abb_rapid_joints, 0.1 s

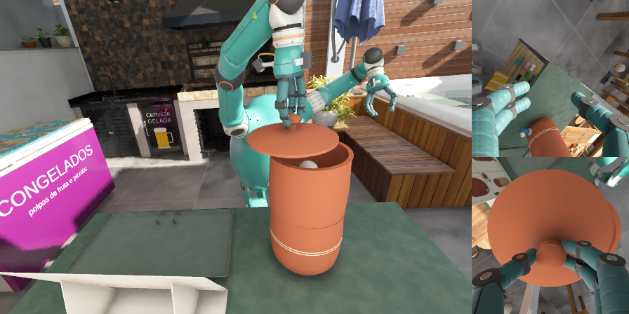R joints 149 57 -121 36 131 -115 -112, 513 -337 479, 5 3 -100, -46 89 0, 28, tips 0 -24 145, 12 22 146, -12 22 147. L joints 131 111 -79 129 115 -84 -129, 365 302 336, 45 -17 -88, 90 8 44, 53, tips 0 36 146, 12 -35 147, -12 -34 146. Torso joints 464. Base. Camera 899 -688 639, -79 42 -44, 50 86 -8
T_ROB_R: MoveAbsJ [148.9,56.5,-121.4,35.7,130.8,-115.2,-112.4], vmax, fine, tool0;
T_ROB_R: g_MoveTo 28.2;
T_ROB_R: Set_thumb [0.0,-23.7,145.3];
T_ROB_R: Set_index [11.5,21.6,146.3];
T_ROB_R: Set_middle [-11.5,21.7,146.7];
T_ROB_L: MoveAbsJ [131.2,111.4,-78.6,128.7,114.5,-83.8,-128.7], vmax, fine, tool0;
T_ROB_L: g_MoveTo 53.3;
T_ROB_L: Set_thumb [0.0,35.7,145.5];
T_ROB_L: Set_index [11.5,-34.9,146.8];
T_ROB_L: Set_middle [-11.5,-34.3,146.3];
Set_torso [463.7];
Set_base [0.0,0.0,0.0];

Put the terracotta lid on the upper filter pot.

T_ROB_R: MoveAbsJ [148.9,56.6,-121.4,35.5,130.7,-115.3,-112.5], vmax, fine, tool0;
T_ROB_R: g_MoveTo 13.5;
T_ROB_R: Set_thumb [0.0,1.4,134.5];
T_ROB_R: Set_index [11.5,2.9,139.6];
T_ROB_R: Set_middle [-11.5,1.7,138.7];
T_ROB_L: MoveAbsJ [131.2,111.2,-78.6,128.7,114.5,-83.8,-128.5], vmax, fine, tool0;
T_ROB_L: Set_thumb [0.0,35.1,145.6];
T_ROB_L: Set_index [11.5,-35.3,146.9];
T_ROB_L: Set_middle [-11.5,-34.1,146.4];
Set_base [-0.1,1.8,0.7];
